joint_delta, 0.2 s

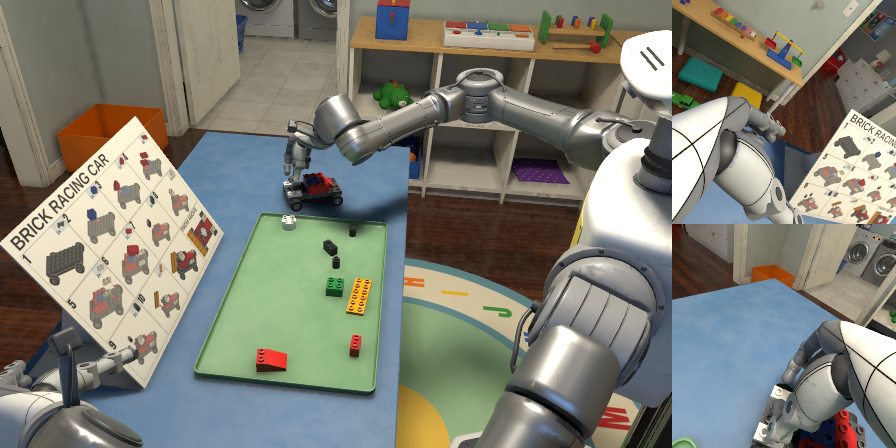R joints 78 46 -76 99 46 -82 121, 772 -134 818, 21 25 -94, 75 -66 -1, 10, tips 17 32 123, 18 70 124, 7 47 80, -11 43 71. L joints 9 61 45 85 -94 84 -126, 537 578 995, 47 -79 -40, -77 -58 26, 104, tips 9 10 133, 25 -112 135, 6 -113 135, -11 -113 131. Torso joints 518. Camera 88 778 1459, 43 -71 -56, -85 -53 2

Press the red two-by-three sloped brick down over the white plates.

R515500496531523538405511t499491500i499509500m500500500r500500500 L499498500500499499498500 T502
